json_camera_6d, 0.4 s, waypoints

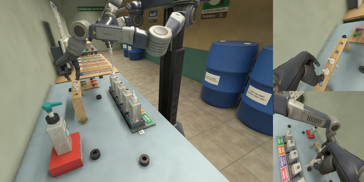R -147 -246 681, 4 89 46, -47 43 -77, 2, tips 16 34 124, 16 57 126, 7 45 63, -10 43 56, -22 42 51. L -311 -64 621, 6 88 47, 99 0 -12, 17, tips 15 -25 125, 15 -69 125, 7 -44 74, -10 -41 66, -21 -40 60. Base. Camera 1222, -5 -88 -46
{"right": {"position": [-0.147, -0.246, 0.681], "rotation": [0.884, 0.180, -0.431, -0.465, 0.428, -0.775], "gripper": 0.002, "thumb": [0.016, 0.034, 0.124], "index": [0.016, 0.057, 0.126], "middle": [0.007, 0.045, 0.063], "ring": [-0.010, 0.043, 0.056], "little": [-0.022, 0.042, 0.051]}, "left": {"position": [-0.311, -0.064, 0.621], "rotation": [0.108, -0.471, 0.875, 0.993, 0.001, -0.121], "gripper": 0.017, "thumb": [0.015, -0.025, 0.125], "index": [0.015, -0.069, 0.125], "middle": [0.007, -0.044, 0.074], "ring": [-0.010, -0.041, 0.066], "little": [-0.021, -0.040, 0.060]}, "base": [0.000, 0.000, 0.000]}

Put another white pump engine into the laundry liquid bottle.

{"right": {"position": [-0.128, -0.219, 0.693], "rotation": [0.887, 0.173, -0.427, -0.458, 0.434, -0.776], "gripper": 0.000, "thumb": [0.017, 0.044, 0.121], "index": [0.018, 0.046, 0.122], "middle": [0.007, 0.045, 0.063], "ring": [-0.010, 0.042, 0.056], "little": [-0.022, 0.042, 0.051]}, "left": {"position": [-0.317, -0.057, 0.626], "rotation": [0.106, -0.467, 0.878, 0.993, 0.006, -0.117], "gripper": 0.016, "thumb": [0.015, -0.025, 0.125], "index": [0.015, -0.069, 0.125], "middle": [0.007, -0.044, 0.074], "ring": [-0.010, -0.041, 0.065], "little": [-0.022, -0.040, 0.059]}, "base": [0.000, 0.000, 0.000]}
